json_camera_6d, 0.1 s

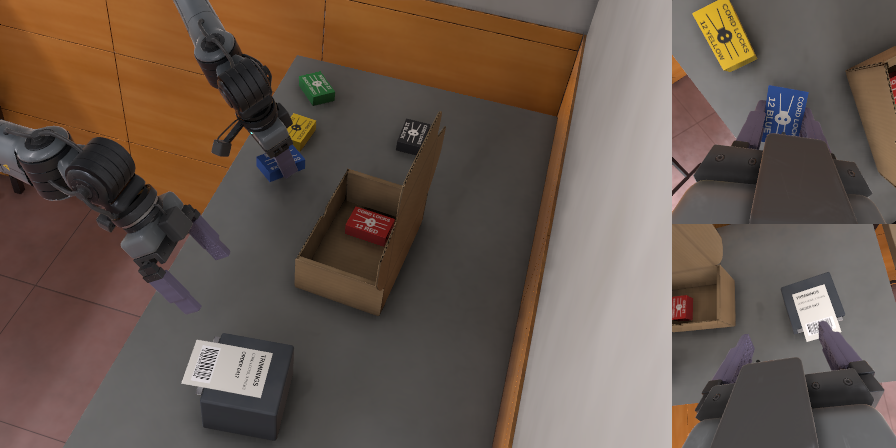R -186 75 1172, 57 69 45, -29 69 -66, 94. L -101 -118 1524, 23 52 82, 53 64 -55, 49. Camera 1092, 6 -68 -73
{"right": {"position": [-0.186, 0.075, 1.172], "rotation": [0.768, -0.244, -0.592, -0.295, 0.686, -0.665], "gripper": 0.094}, "left": {"position": [-0.101, -0.118, 1.524], "rotation": [0.813, -0.568, 0.128, 0.534, 0.638, -0.555], "gripper": 0.049}}

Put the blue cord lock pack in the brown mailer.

{"right": {"position": [-0.185, 0.075, 1.171], "rotation": [0.768, -0.245, -0.592, -0.295, 0.686, -0.665], "gripper": 0.094}, "left": {"position": [-0.076, -0.111, 1.478], "rotation": [0.884, -0.465, 0.047, 0.395, 0.688, -0.608], "gripper": 0.040}}
